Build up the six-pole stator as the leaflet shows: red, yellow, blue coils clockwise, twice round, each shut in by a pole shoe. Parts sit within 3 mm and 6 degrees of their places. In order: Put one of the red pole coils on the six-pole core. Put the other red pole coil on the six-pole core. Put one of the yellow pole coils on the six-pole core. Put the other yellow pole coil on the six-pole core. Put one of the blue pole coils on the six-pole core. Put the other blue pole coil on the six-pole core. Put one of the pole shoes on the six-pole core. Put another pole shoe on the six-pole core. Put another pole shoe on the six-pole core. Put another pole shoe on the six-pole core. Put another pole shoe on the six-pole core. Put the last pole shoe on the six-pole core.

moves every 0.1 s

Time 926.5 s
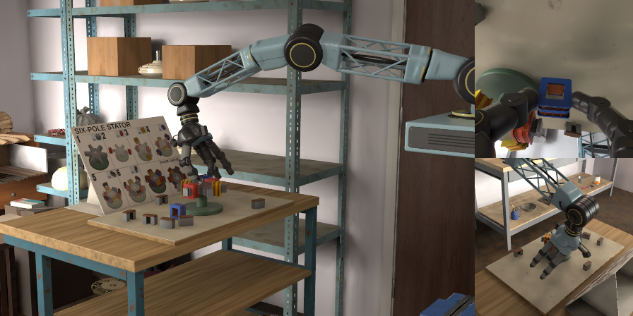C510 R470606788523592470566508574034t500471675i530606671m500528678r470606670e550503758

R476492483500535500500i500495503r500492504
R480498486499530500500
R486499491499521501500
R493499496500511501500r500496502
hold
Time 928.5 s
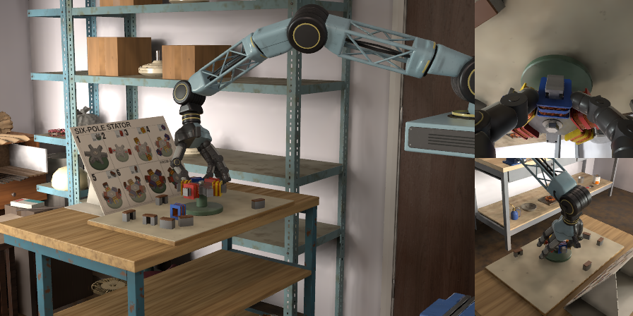C510 R466605769509592463593506537034t500471675i530601674m500528678r470595676e551490746

hold
Rt500515496m500476492
Rt500505499m500492498
Rt500499500m500501500
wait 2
Rt500500499m500501500
R500498501t500499500
R498486503500499500500t500498500m500503500
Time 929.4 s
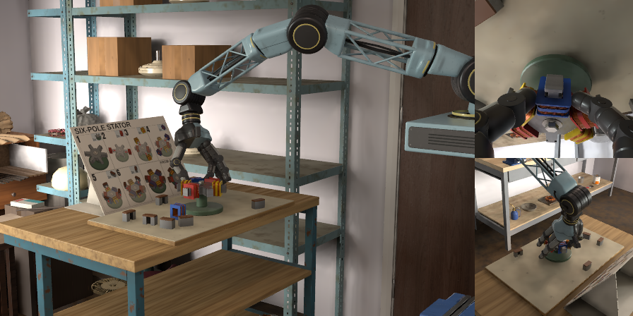C510 R466604769510592463593505537039t500468675i530601674m500530678r470595676e551490746

R496472503501495500500m500502500
R493459492502482501500
R491453478504467501500t500498500i500510494m500501500r500512494
R490454469506457501500t500495500i500514491m500504500r500517491
R490460465506453502500i500517488r500516490
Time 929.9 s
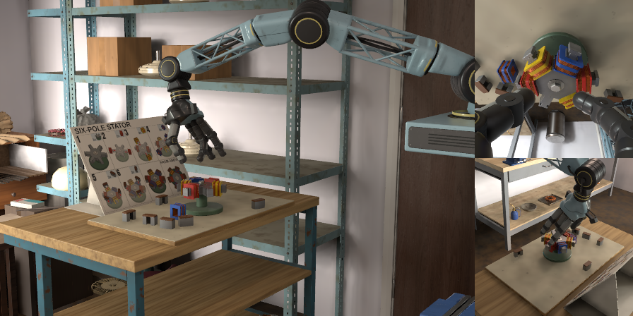C510 R463583762521594475568504573045t500465675i530609669m500533678r470606671e551486740

R491472464505451503500i500513489r500513491
R491484463505451504500i500509492r500512491
R491498463505451505500i500506495r500510492
R492509464504451505500r500506495e505488457
R493527466502454505500r500503497
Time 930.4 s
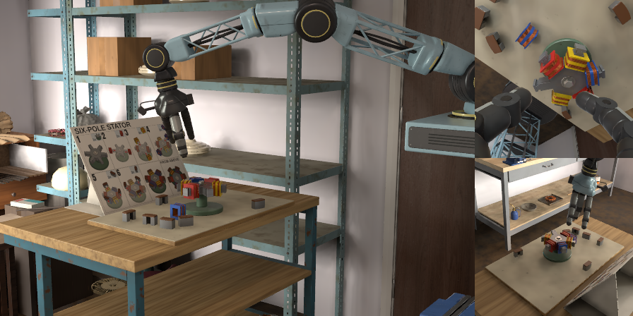C510 R458577744522597505482499598051t500462675i530624657m500536678r470622659e553482720

R493541469501457506500
R495551473500462506500r500502498
R496552477500467505500r500504497
R497546482500474504500
R498534487499481504500r500502498
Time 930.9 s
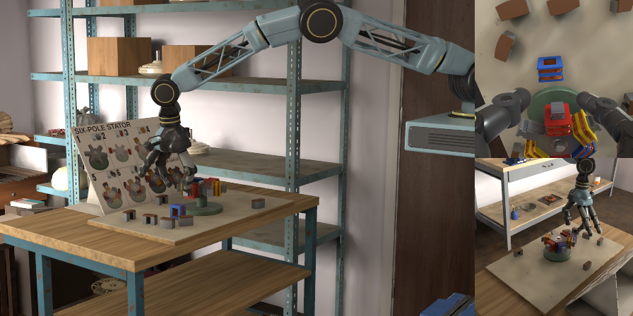C510 R454602730507599515424495565051t500462675i530624657m500536678r470624657e553483709

R500518493499490503500
R500506497
hold
hold
R501510501500500500500
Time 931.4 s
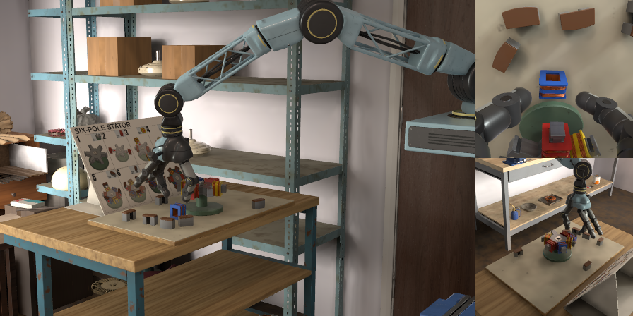C510 R454607728503599515419494558051t500462675i530624657m500536678r470625657e553484709

R501520502t500501500m500498500
R501523501t500505500m500495500
R500518500t500508500m500492500
R501510500t500506500m500495500
Rt500504500m500495500
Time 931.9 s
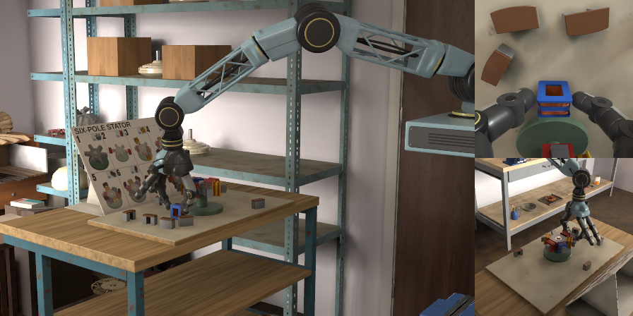C510 R454616728503599515419494558039t500468675i530624657m500530678r470625657e551489709

Rt500504500m500501500
Rt500506498i500498502m500489497r500497503
Rt500514496i500494505m500477492r500493506
Rt500519493i500493506m500467487r500493506
Ri500492506m500469488r500492506
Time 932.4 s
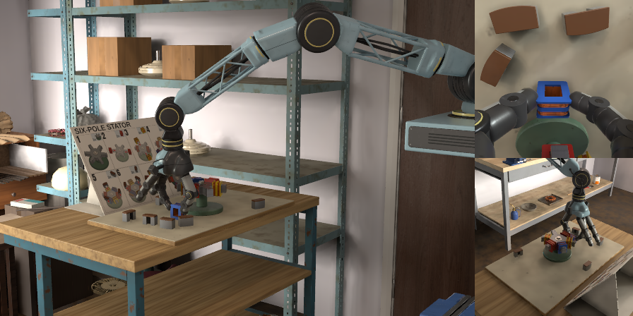C510 R454616728503599515419494558034t500470675i530618662m500527677r470619662e551489709

Rt500521493i500492506m500469488r500492506
Ri500492506r500492506
Ri500492505r500492505
R500498501t500520493i500492505r500492505
Ri500493504r500492505
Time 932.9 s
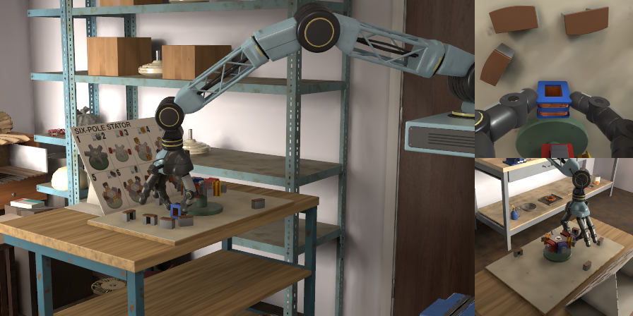C510 R454616728503599515419494558034t500470675i530607670m500527677r470607670e551489709

Ri500493504m500470488r500492505
hold
R501493500i500495502r500497501
R501480500
R500465500i500496502r500499500
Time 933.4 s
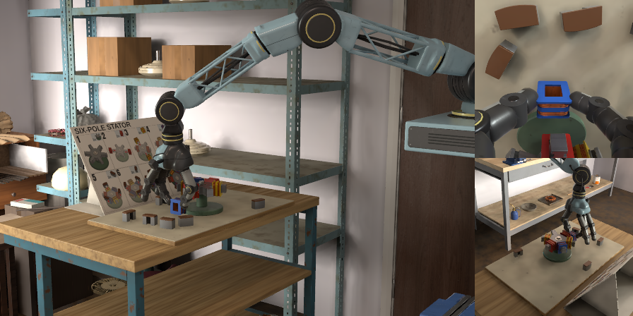C510 R454610728503599515419494558034t500470675i530598675m500527677r470599675e552486709

R500453500i500496502r500497501
R505448500500494500500r500496502
R516449500500484499500
R527460501500473499500
R536478501500464500500
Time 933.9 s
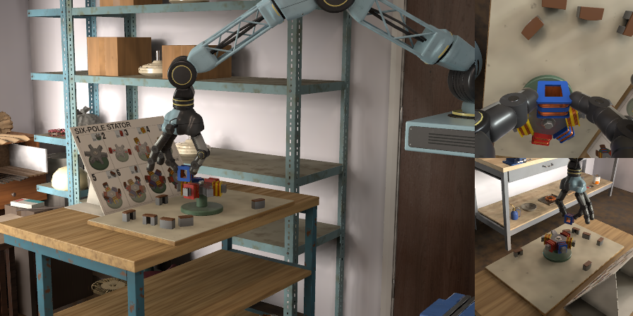C510 R460588729499599515408493538034t500470675i530595676m500527677r470595676e562464710

R541493502500459499500e529453511
R543499502500456499500
R539510502500460499500
R530528502500470500500
R517540501500482499500
